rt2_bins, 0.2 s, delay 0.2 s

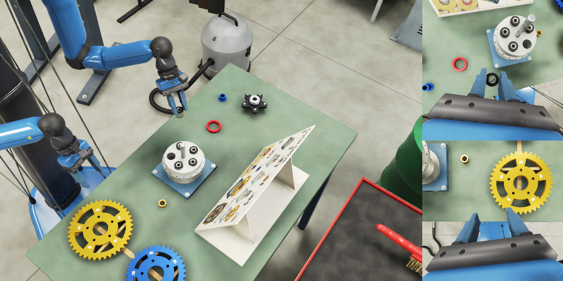R 343 -96 999, 43 -2 -90, 4 -100 4, 60. L 454 259 1042, 42 -23 -88, -50 -87 0, 29. Base. Camera 1013 -506 2179, -28 50 -82, 86 51 1

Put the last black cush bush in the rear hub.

0 128 128 128 128 128 128 92 135 102 129 130 128 107 254 128 128 128
